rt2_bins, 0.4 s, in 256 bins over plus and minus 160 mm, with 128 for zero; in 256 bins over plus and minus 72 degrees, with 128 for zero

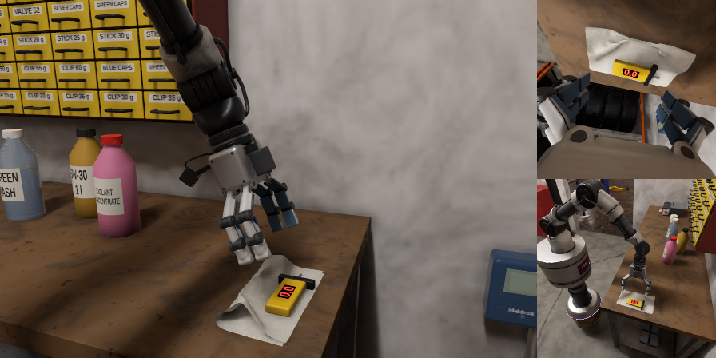R 574 -147 100, 0 -40 -92, 100 -1 1, 120. Camera 35 -339 345, 91 34 -24, 35 -94 0

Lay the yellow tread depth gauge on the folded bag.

0 108 141 158 131 128 129 0
